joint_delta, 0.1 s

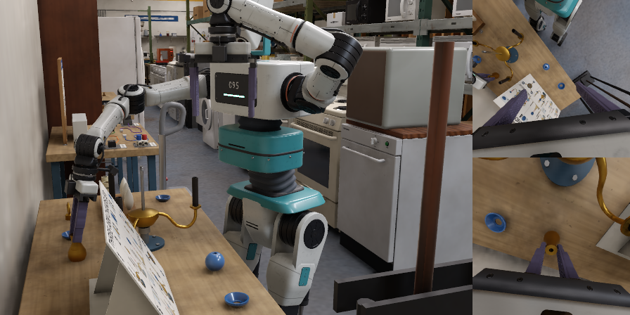R joints 84 10 -110 51 -91 62 -127, 636 -109 70, 20 -3 -98, 13 99 0, 29. L joints 122 51 -85 105 -61 112 -80, 376 240 436, 0 0 -100, -63 78 0, 128. Torso joints 394. Base. Camera 1129 1210 597, -62 -76 -22, -77 63 0

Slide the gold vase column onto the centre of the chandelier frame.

R502501500503500502501493
